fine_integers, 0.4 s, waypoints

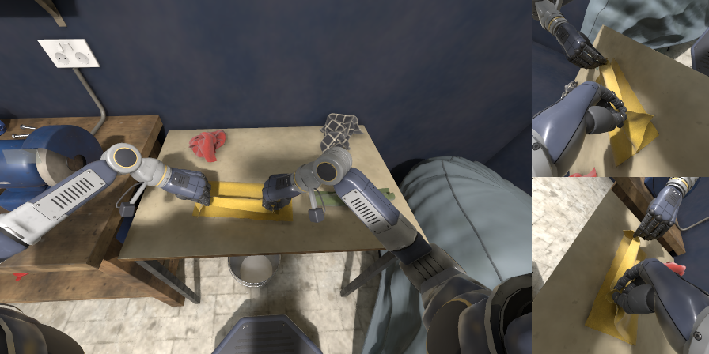R 443 -52 868, 14 -2 -99, 17 99 0, 0, tips 18 47 123, 21 61 125, 3 49 126, -12 48 121, -28 50 110. L 476 174 867, 25 -8 -96, 18 98 -3, 0, tips 17 -53 122, 22 -64 126, 5 -43 124, -13 -49 121, -28 -50 109. Base. Head -3 50. Camera 110 -3 1403, 64 -4 -77, -5 -100 0
44268,-5211,86752,2534,29902,-172,0,1767,4663,12272,2067,6138,12518,326,4898,12632,-1222,4774,12135,-2807,5012,10951,47607,17374,86698,2492,28690,-799,0,1699,-5324,12206,2158,-6439,12569,500,-4336,12363,-1261,-4854,12138,-2796,-5042,10943,0,0,0,-543,8716

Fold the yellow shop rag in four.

47485,-6203,88809,2246,29981,-37,0,1631,5083,12074,2038,5588,12341,469,4353,12316,-1222,4766,12136,-2800,5008,10951,50505,16283,88973,2159,29083,-690,51,1741,-6628,11582,2057,-5197,12176,503,-4066,12208,-1261,-4847,12139,-2788,-5038,10943,-11,16,3,-548,8715
